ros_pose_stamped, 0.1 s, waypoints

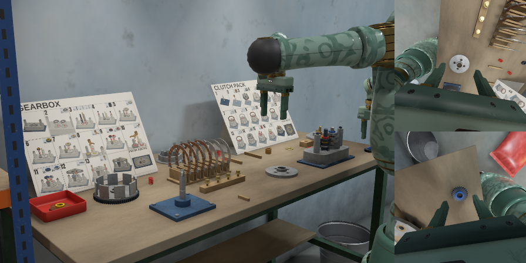R 322 -300 59, -1 0 -100, -100 5 1, 57. L 376 267 217, 1 0 -100, 100 -2 1, 67. Base. Camera -477 1364 466, 72 -65 -22, -67 -74 0
right_pose: {position: {x: 0.3217, y: -0.3001, z: 0.0595}, orientation: {x: 0.690, y: -0.723, z: -0.002, w: 0.003}}
right_gripper: {position: 0.0572}
left_pose: {position: {x: 0.3765, y: 0.2674, z: 0.2172}, orientation: {x: 0.713, y: 0.701, z: 0.003, w: 0.002}}
left_gripper: {position: 0.0673}
base: {forward: 0.0000, left: 0.0000, turn_left: 0.000}

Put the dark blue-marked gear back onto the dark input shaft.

right_pose: {position: {x: 0.3223, y: -0.2999, z: 0.0344}, orientation: {x: 0.690, y: -0.724, z: -0.002, w: 0.002}}
left_pose: {position: {x: 0.3770, y: 0.2683, z: 0.2173}, orientation: {x: 0.713, y: 0.701, z: 0.003, w: 0.002}}
base: {forward: 0.0002, left: -0.0003, turn_left: 0.000}
